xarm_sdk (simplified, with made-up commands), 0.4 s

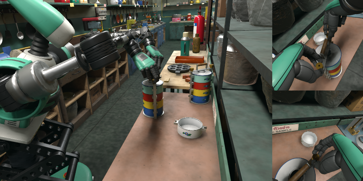R 607 23 212, 29 11 -95, 36 -93 0, 12, tips 15 32 124, 24 58 125, 6 60 125, -9 41 57, -21 41 52. L 616 152 210, -26 -17 -95, -55 83 0, 12, tips 15 -34 124, 23 -61 125, 5 -60 125, -10 -41 58, -22 -41 52. Base. Camera 433 -803 507, 10 92 -38, 99 -13 -6
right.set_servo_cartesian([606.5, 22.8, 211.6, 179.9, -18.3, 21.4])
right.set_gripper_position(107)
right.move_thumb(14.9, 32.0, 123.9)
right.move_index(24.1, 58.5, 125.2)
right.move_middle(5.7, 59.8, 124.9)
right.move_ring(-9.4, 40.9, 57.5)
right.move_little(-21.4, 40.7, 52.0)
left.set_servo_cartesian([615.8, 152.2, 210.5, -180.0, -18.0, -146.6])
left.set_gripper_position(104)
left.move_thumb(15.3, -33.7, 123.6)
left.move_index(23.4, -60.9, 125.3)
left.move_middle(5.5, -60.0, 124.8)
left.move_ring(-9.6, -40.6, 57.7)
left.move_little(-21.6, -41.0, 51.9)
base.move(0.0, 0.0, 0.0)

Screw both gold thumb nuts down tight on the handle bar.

right.set_servo_cartesian([606.0, 22.7, 212.2, 179.8, -18.2, 20.9])
right.set_gripper_position(3)
right.move_thumb(17.7, 46.3, 119.8)
right.move_index(22.0, 51.5, 122.7)
right.move_middle(5.8, 53.6, 122.0)
right.move_ring(-10.4, 41.8, 56.8)
right.move_little(-21.3, 41.5, 51.4)
left.set_servo_cartesian([615.2, 151.7, 210.8, -180.1, -18.0, -146.4])
left.set_gripper_position(0)
left.move_thumb(16.2, -50.2, 117.9)
left.move_index(22.4, -51.8, 122.3)
left.move_middle(6.3, -52.2, 122.1)
left.move_ring(-9.6, -41.5, 56.7)
left.move_little(-21.3, -41.0, 51.8)
